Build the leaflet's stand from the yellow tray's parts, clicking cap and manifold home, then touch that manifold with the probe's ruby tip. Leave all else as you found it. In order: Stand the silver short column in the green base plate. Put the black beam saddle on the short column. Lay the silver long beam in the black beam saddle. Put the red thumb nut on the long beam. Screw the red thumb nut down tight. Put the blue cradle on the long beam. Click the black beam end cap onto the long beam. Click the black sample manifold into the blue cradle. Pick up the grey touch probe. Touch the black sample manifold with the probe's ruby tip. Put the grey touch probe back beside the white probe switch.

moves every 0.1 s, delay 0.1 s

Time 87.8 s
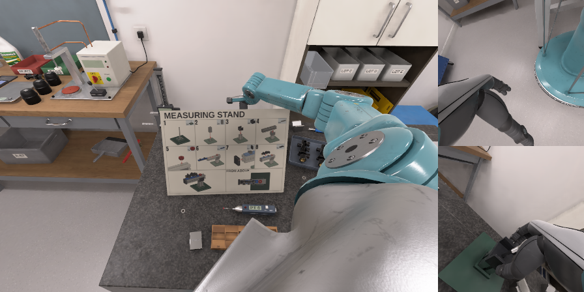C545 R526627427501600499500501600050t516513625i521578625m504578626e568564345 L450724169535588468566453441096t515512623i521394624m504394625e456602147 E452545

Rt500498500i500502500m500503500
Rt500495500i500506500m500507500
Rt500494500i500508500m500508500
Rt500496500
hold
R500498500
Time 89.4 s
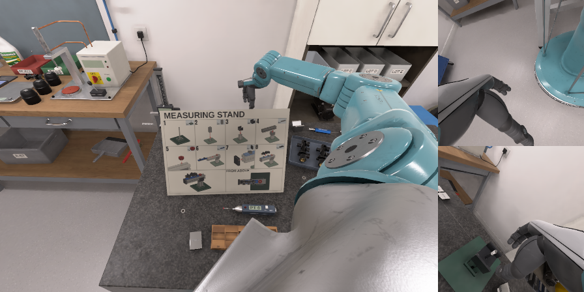C545 R530611427502600499484501599051t516513625i521579625m504580626e575555344 L450724169535588468566453441096t515512623i521394624m504394625e456602147 E452545

Rt499501500
Rt500503500i500497500m500498500
Rt500501500i499500500m500499500 B499500499
Ri500501500 B493498493
Ri500501500 B483495481
B471493466
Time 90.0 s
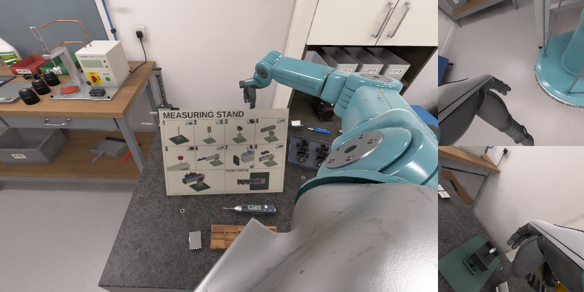C545 R531611427502600499483501599047t515516625i521577625m504578626e577554343 L450724169535588468566453441096t515512623i521394624m504394625e457602146 E452545

B459491454
B450489444
B444488437
R501500499 B441488433
B439488431
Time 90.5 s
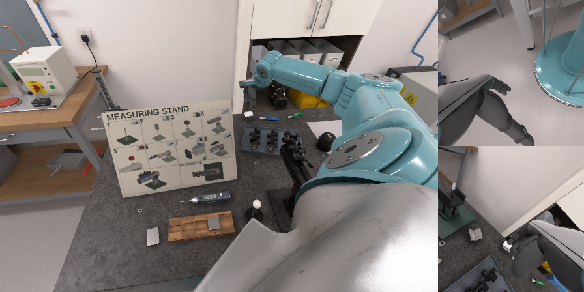C545 R531611427501600499483501599047t515516625i521578625m504578626e576554344 L450724169535588468566453441096t515512623i521394624m504394625e456602146 E452545

B440488432
B444488436
B451489444
B459491453
B469493465
